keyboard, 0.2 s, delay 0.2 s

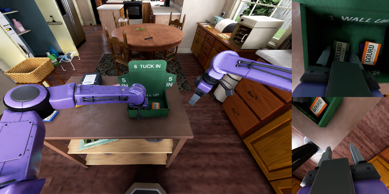R 247 402 381, -18 98 8, 62 5 79, 60. L -34 527 420, 4 93 37, 100 0 -10, 60. Base. Head 2 46. Camera 1349, 0 72 70, 100 0 0

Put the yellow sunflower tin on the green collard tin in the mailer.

L> r23 z5
